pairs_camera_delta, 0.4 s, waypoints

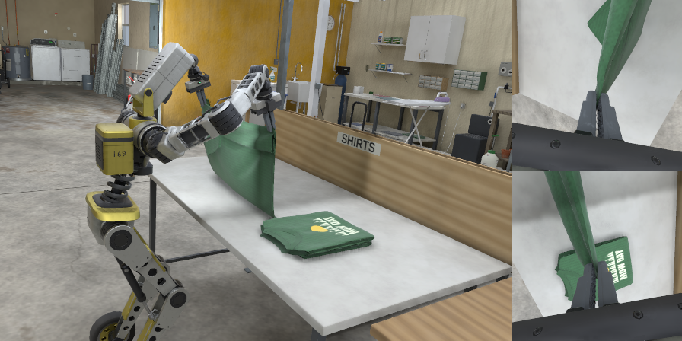R 58 -161 1665, 22 87 44, 83 -41 39, 6. L -256 -329 2173, 23 87 43, -83 41 -38, 4. Base. Camera 1465, 8 -96 -27

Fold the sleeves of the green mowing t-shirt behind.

R: position x=-7 y=-39 z=-17 rotation rx=+2.0 ry=+1.7 rz=-3.7 grip=+2 | L: position x=-6 y=-38 z=-17 rotation rx=+2.2 ry=+1.1 rz=-3.2 grip=+2 | base forward=+0 left=+0 turn_left=+0.0
